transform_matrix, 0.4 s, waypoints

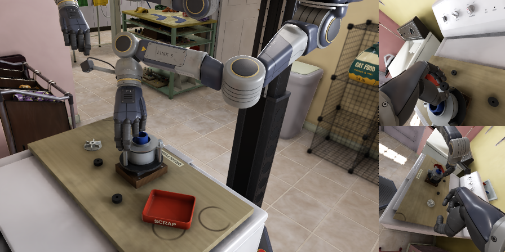R 480 -328 272, 0 0 -100, 22 98 0, 16, tips 17 25 107, 17 68 108, 6 43 74, -10 40 66, -22 39 60. L 557 1 145, -1 1 -100, -59 -80 0, 25, tips 15 -26 124, 24 -66 125, 7 -66 125, -10 -42 56, -22 -41 51. Base. Camera 913 550 567, -64 -59 -49, -71 70 7
right matrix: -0.976 0.218 -0.002 0.480 0.218 0.976 0.002 -0.328 0.002 0.001 -1.000 0.272; gripper: 0.016; thumb: 0.017 0.025 0.107; index: 0.017 0.068 0.108; middle: 0.006 0.043 0.074; ring: -0.010 0.040 0.066; little: -0.022 0.039 0.060
left matrix: 0.804 -0.595 -0.005 0.557 -0.595 -0.804 0.007 0.001 -0.008 -0.002 -1.000 0.145; gripper: 0.025; thumb: 0.015 -0.026 0.124; index: 0.024 -0.066 0.125; middle: 0.007 -0.066 0.125; ring: -0.010 -0.042 0.056; little: -0.022 -0.041 0.051
base: 0.000 0.000 0.000

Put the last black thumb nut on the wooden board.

right matrix: -0.976 0.218 -0.002 0.480 0.218 0.976 0.000 -0.327 0.002 -0.001 -1.000 0.273; middle: 0.006 0.043 0.075; ring: -0.011 0.040 0.066; little: -0.021 0.039 0.060
left matrix: 0.060 -0.998 -0.003 0.556 -0.998 -0.060 0.007 0.002 -0.007 0.002 -1.000 0.147; gripper: 0.027; index: 0.024 -0.067 0.125; middle: 0.007 -0.068 0.125; ring: -0.010 -0.040 0.062; little: -0.021 -0.039 0.057
